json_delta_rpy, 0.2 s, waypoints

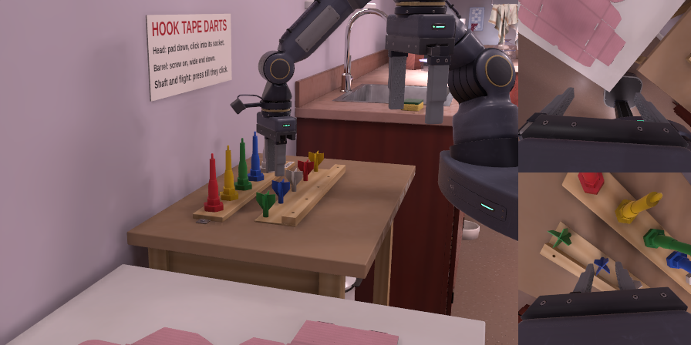R 511 -255 925, 1 0 -100, 21 -98 0, 38. L 430 270 1140, 0 0 -100, 0 -100 0, 110. Camera 781 1034 1266, -17 -95 -26, -98 18 0

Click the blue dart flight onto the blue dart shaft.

{"right": {"position": {"x": -11.5, "y": 3.4, "z": -9.7}, "rotation": {"roll": 0.1, "pitch": 0.6, "yaw": 1.6}}, "left": {"position": {"x": 0.2, "y": -0.1, "z": -0.1}}}
